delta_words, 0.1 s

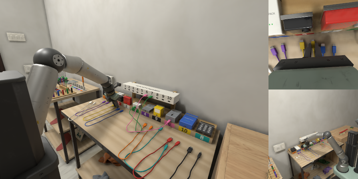R -128 408 833, 25 93 28, 75 0 -66, 12. Base. Camera 423, 1 31 95, 100 -2 0

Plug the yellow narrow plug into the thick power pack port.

R left 4 up 12 near 5 tipaway 0 close 12 B500500500
